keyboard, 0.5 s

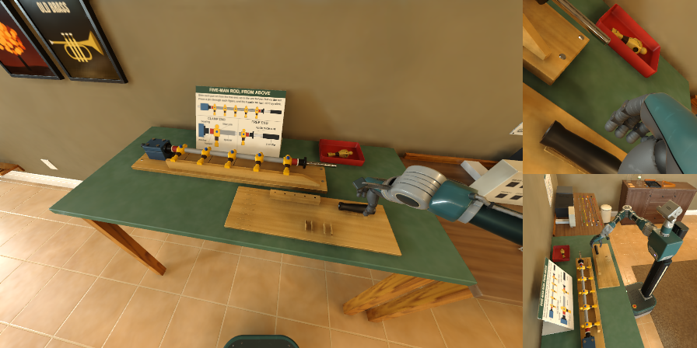R 337 473 348, 3 100 -1, 19 0 98, 61, tips 15 9 124, 21 84 125, 4 85 125, -13 85 122, -27 86 110. Base. Head 0 44. Camera 532, 0 70 72, 100 0 0

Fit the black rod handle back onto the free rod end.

> d1 f10 q1 x12 thumb 0 7 0 index 0 -8 0 middle 0 -9 0 ring 0 -8 0 little 0 -6 1
